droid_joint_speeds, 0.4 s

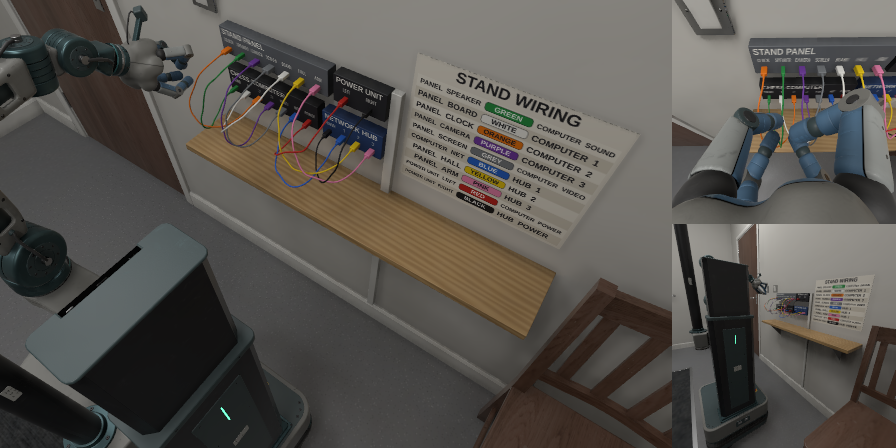R joints -8 84 -9 109 13 25 138, 272 -467 1092, -1 -81 -58, -70 42 -58, 17, tips 0 -14 158, 21 0 125, 0 22 158, -22 0 158. Torso joints 483. Base. Camera -528 68 1693, 35 -50 -80, -82 -57 0

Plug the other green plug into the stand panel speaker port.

[-0.18, 0.05, -0.24, 0.19, 0.12, 0.06, 0.00, 0.89, 0.000, 0.000, 0.000, 0.000, 0.000, 0.000, 0.000, 0.000, 0.000, 0.000, 0.000, 0.000, 0.000, 0.000, 0.000, 0.000]
